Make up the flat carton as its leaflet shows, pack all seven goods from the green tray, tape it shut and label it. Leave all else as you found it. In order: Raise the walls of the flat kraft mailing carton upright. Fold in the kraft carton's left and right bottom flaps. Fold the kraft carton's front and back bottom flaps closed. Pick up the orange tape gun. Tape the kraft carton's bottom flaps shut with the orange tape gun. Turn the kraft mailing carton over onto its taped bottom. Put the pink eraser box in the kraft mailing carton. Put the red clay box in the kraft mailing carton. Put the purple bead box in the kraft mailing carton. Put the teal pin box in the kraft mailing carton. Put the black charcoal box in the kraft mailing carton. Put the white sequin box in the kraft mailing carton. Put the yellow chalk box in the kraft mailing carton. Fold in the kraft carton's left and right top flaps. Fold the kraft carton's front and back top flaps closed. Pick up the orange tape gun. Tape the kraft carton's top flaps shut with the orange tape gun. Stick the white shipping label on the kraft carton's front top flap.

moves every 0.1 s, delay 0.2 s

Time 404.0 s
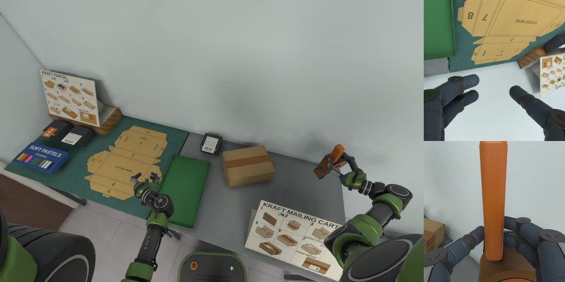C554 R638677359476509597589462526016t500483645i512516646m488514645e592644266 L420701346470554579409459493039t500529645i512472646m488472647e438653222

B494447507
B495453507
B495461506
B496470504
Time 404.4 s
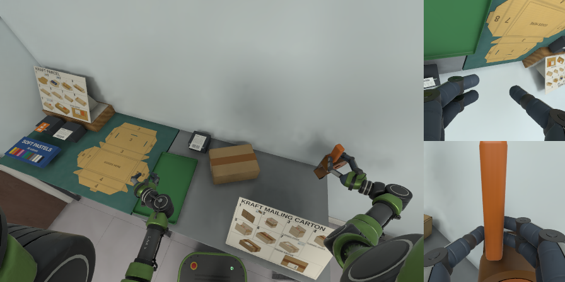C554 R637678359476509597589462526016t500483645i512516646m488514645e593645266 L419701346470554579409459493039t500529645i512472646m488472647e440653222

B498480503
B499490501
hold
hold
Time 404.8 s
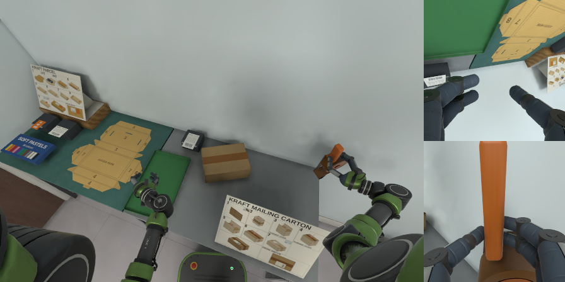C554 R636678359475509597589462526016t500483645i512516646m488514645e593645266 L419701346470554579409459493039t500529645i512472646m488472647e440653222

hold
hold
hold
R492513497502496491500
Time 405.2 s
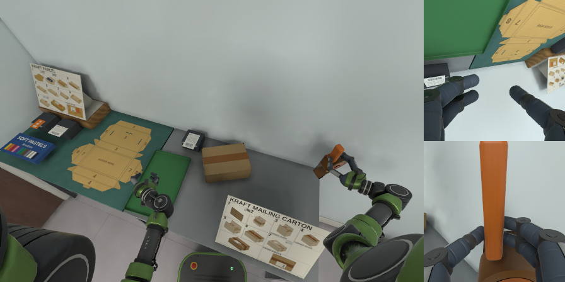C554 R638677359476509597589462526016t500483645i512516646m488514645e596645266 L420701346470554579409460493039t500529645i512472646m488472647e443653221

R482526496504492483500
R473538495506490477500
R471542495507489475500
R472544493508489475500
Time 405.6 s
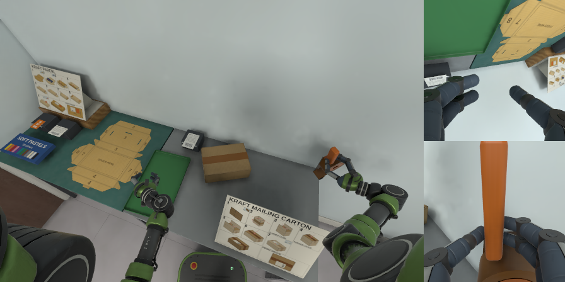C554 R633684359471509595581450530016t500483645i512516646m488514645e593645266 L420701346470554579409459493039t500529645i512472646m488472647e441653221

R475545493509488475500
R476546492510488475500
R477546492509488475500
R475544491508487473500
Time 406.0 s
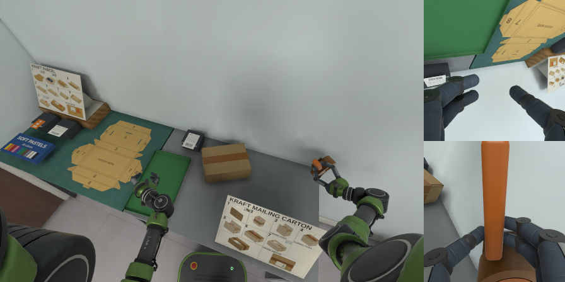C554 R625699357462509592561428533016t500483645i512516646m488514645e592646267 L420701346470554579409459493039t500529645i512472646m488472647e442653221

R474543491505486471500
R473542491504485470500
R474543490503484469500
R479543488504483469500
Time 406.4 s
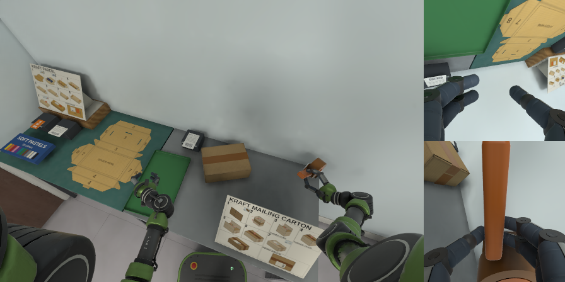C554 R618712354453514587536413533016t500483645i512516646m488514645e590646267 L420701346470554579409459493039t500529645i512472646m488472647e441653221

R485544486505482469500
R491544485504481470500
R494540485503480471500
R497531486499479472500
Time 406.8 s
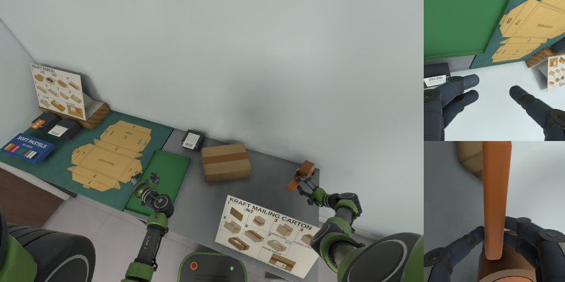C554 R612727351444527578499405532016t500483645i512516646m488514646e587648267 L420701346470554579409459493039t500529645i512472646m488472647e442653221

R499521487495478473500
R501513488492477474500
R503509489491477474500 L498500499
R506508490492477474500
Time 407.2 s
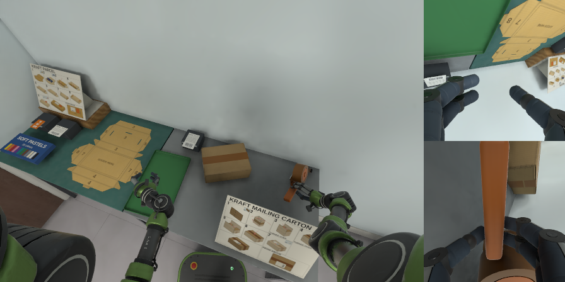C554 R611738346438546563464412529016t500483645i512516646m488514646e586647269 L420701346470554579409459493039t500529645i512472646m488472647e441653221

R509508491493476474500
R511508493493477473500
R511507493493477473500
R510506495493479472500
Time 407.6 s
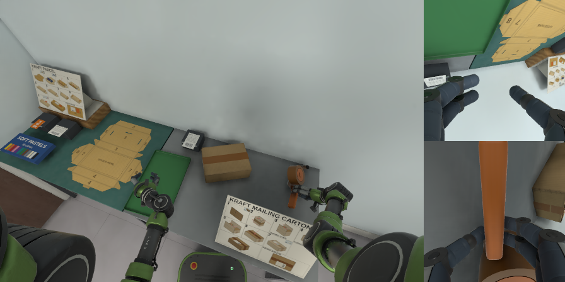C554 R614742342442572539430432522016t500483644i512516646m488515646e582649269 L420701346470554579409459493039t500529645i512472646m488472647e442653221

R509504497493481472500
R508503498495483473500
R507503499496485475500
R507503500497487478500
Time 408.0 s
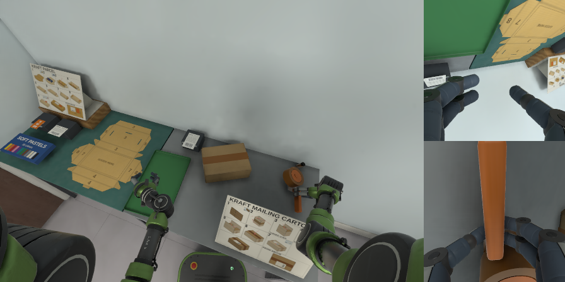C554 R617745341458588523411455510015t500483644i512516646m488515646e577650269 L420701346470554579409459493039t500529645i512472646m488472647e442653221

R506503500498489481500
R506503501499490483500
R506503501500491484500
R505504501500491485500
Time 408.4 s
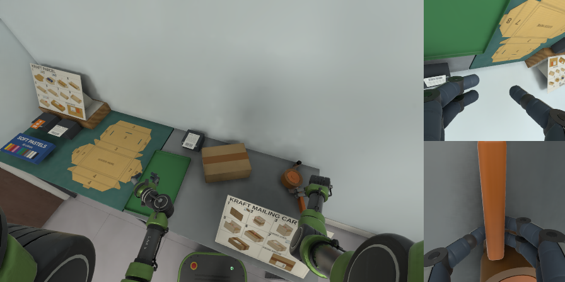C554 R620746341478596515402478498015t500483644i512516646m488516646e572652267 L420701346470554579409459493039t500529645i512472646m488472647e442653221

R505503500500491486500
R503502500500494490500
hold
hold
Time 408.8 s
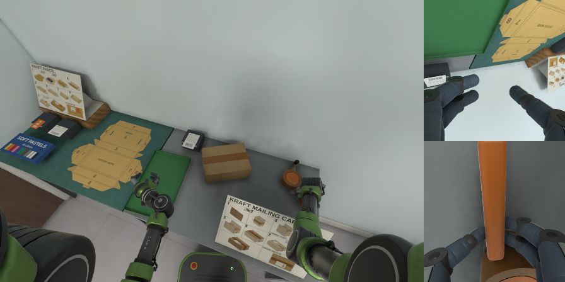C554 R623748341495599513401496487015t500483644i512517646m488515646e569653265 L420701346470554579409459493039t500529645i512472646m488472647e442653222

hold
hold
R500499499
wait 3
R500498499
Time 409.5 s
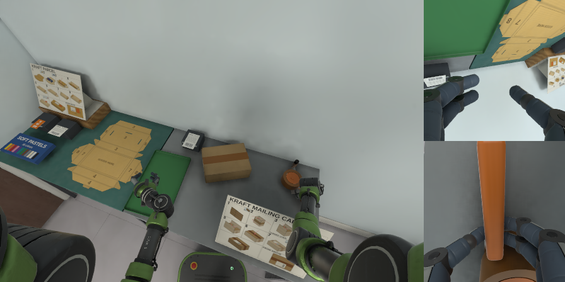C554 R623748342496599513401498487015t500483644i512516646m488515646e569653265 L420701346470554579409459493039t500529645i512472646m488472647e442653222

hold
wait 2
Rt500524489i500477489
R498500499t500512496i500488496m500491497
R498501499t500499500i500500501m500500501
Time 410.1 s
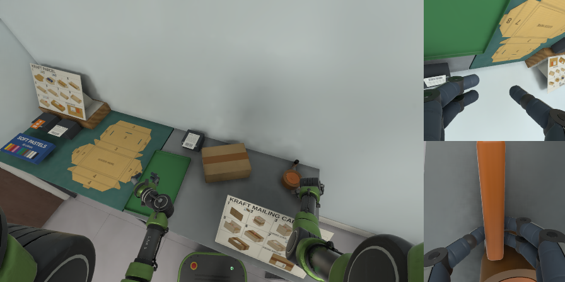C554 R623748341496599513401498487015t500483644i512516646m488515646e569653265 L420701346470554579409459493039t500529645i512472646m488472647e442653222

R497502499t500499500i500502500m500502500
R498502498499500500500t500498500i500503500m500503500
Rt500497499i500504499m500504499
Rt500491500i500509500m500510500
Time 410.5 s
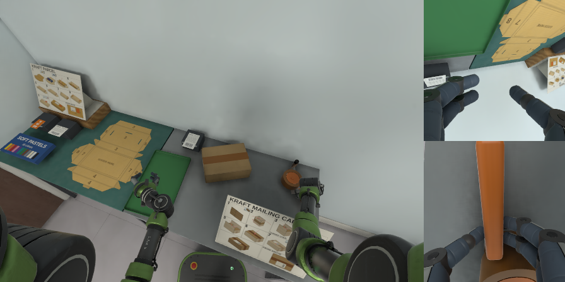C554 R623748342496599513401498486020t500480645i512518646m488517646e569653265 L420701346470554579409459493039t500529645i512472646m488472647e442653222

Rt500485500i500514500m500515500
Rt500488501i500512501m500513501
hold
Ri500504500m500504500
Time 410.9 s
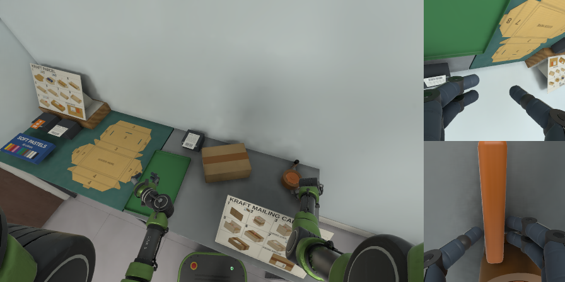C554 R623748341496599512401498487041t500470645i512528646m488528646e569653265 L420701346470554579409459493039t500529645i512472646m488472647e442653221

Rt500499500m500502500
Rt500499500i500501500
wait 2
R499498499
hold
R499498499
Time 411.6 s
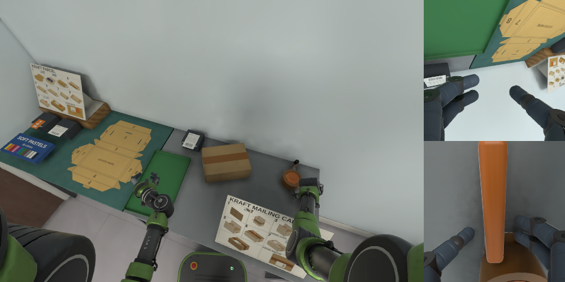C554 R623748341496599512401498487051t500465645i512534647m488533646e569653265 L420701346470554579409459493039t500529645i512472646m488472647e442653222

R500498499
R500492499
R500483497
R501472496
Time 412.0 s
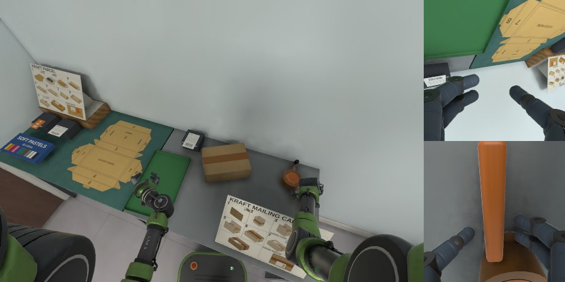C554 R623748341496599512401498487051t500465645i512534647m488533646e569653265 L420701346470554579409459493039t500529645i512472646m488472647e442653222

R501461494
R501463494
hold
hold
